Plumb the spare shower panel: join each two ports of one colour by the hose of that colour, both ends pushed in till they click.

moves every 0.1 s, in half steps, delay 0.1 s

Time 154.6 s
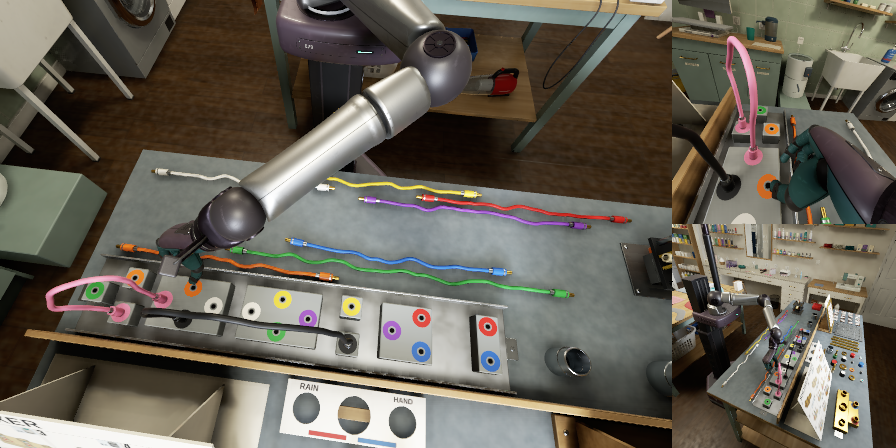C566 R430644287482591463410500543016t515525624i515569625m506543572r490541563l478540558e537579345

R513494515538440488500t500502500i500498500m500500502r500500502
R513496513539440492500t501511498i502489497m500500499r500501500
R516496512540440497500t500497501i500501501m500500501r500500501
R516498512541440501500t500509498i501490498m500500499r500500499l500500499
R516498512540440503500t499494502i498506502m500500501r500500501l500500501
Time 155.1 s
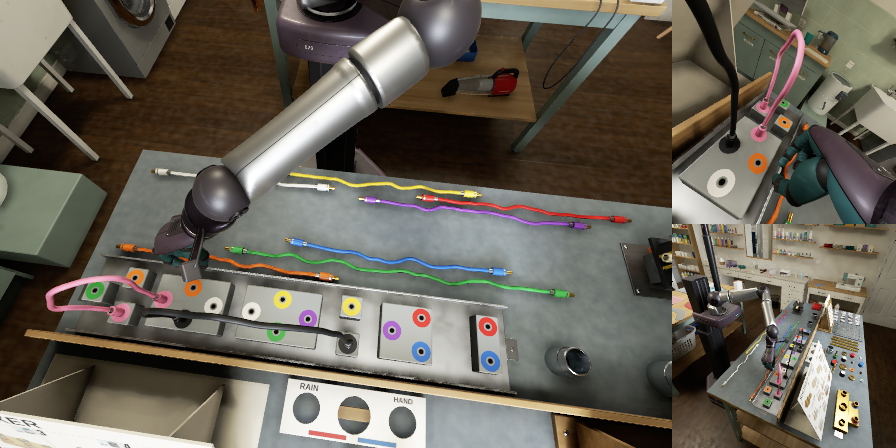C566 R434644290500599487400500500005t516532623i516561624m506543573r490540566l479539559e532561344

R516500512539440507500i499505501
R516500512537440510500l500500501e499474504
R520502513536440512500t500497500
R520500513535440516500
R522502513534442520500
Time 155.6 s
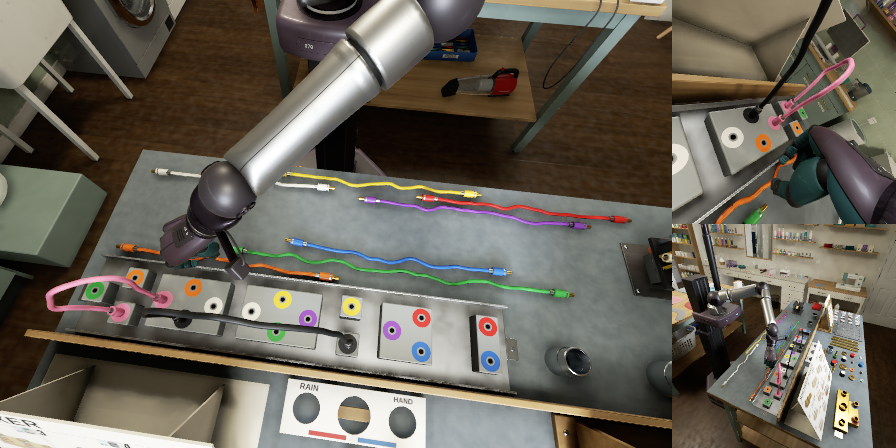C566 R438644294492599514410499456011t515528625i515565626m506544574r490540566l479539560e531553345

R522502513532442524500
R523502516529442525500
R525502516526440529500
R527504518526440531500
R526506520521440534500
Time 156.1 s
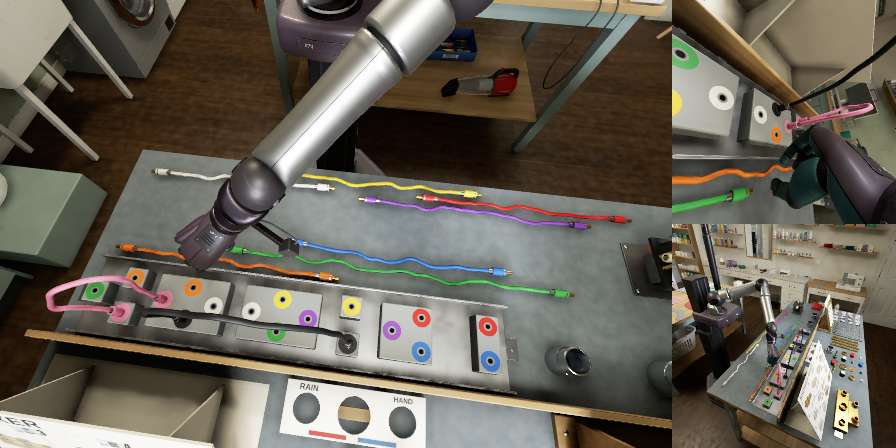C566 R442644297464589527439499421012t515528624i515565626m506544574r490540566l479539560e535549348

R526506522519442535500
R527508525515442534500
R527510527513444534500
R527514527509450531500
R525524526505466522500
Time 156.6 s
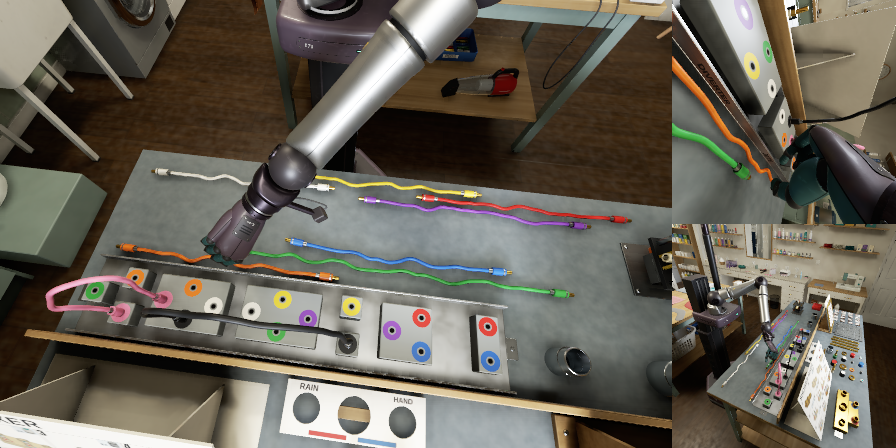C566 R447645301433573515478500402012t515528624i515565626m506544574r490540566l479539560e543548353

R521530523501482513500
R513524515
hold
R501504504500500500500
hold
